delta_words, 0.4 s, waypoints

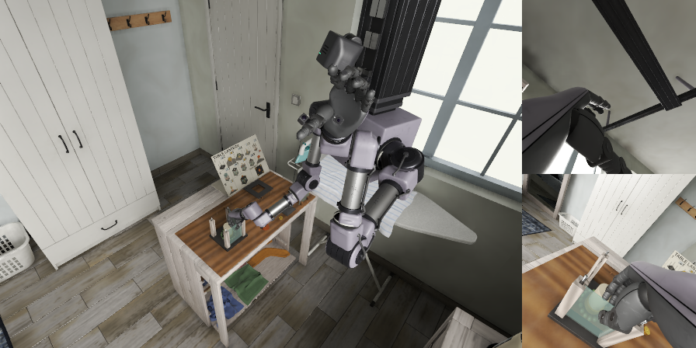R -142 1179 1070, -9 100 3, -76 -8 65, 16, tips 15 31 124, 22 63 125, 5 62 125, -11 40 66, -27 38 60. L 97 195 441, -57 -25 -78, -40 91 0, 96, tips 15 12 123, 26 -105 124, 5 -106 125, -16 -106 122, -40 -102 103. Base. Camera 1322, 0 61 79, 100 0 0

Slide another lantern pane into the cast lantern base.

R up 70 close 1t500500500i500501500m500499500r500500500l500500500 L right 0 B500500500
